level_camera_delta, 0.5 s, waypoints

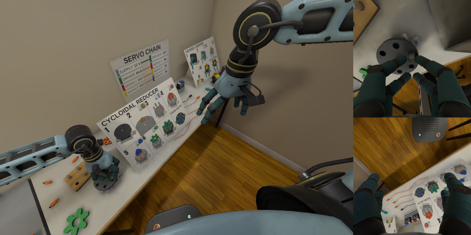R 140 279 262, 0 100 0, -96 0 -26, 112, tips 19 -66 131, 19 66 131, -19 66 131, -19 -66 131. L -275 539 156, 5 99 -16, 94 1 33, 14, tips 19 13 132, 19 -17 132, -19 -9 131, -19 9 131. Base. Camera 629, 0 76 65, 100 0 0

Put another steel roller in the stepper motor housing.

R500500500500500500500 L434487499500499499509t500507499i500497499m500490500r500510500 B500500500
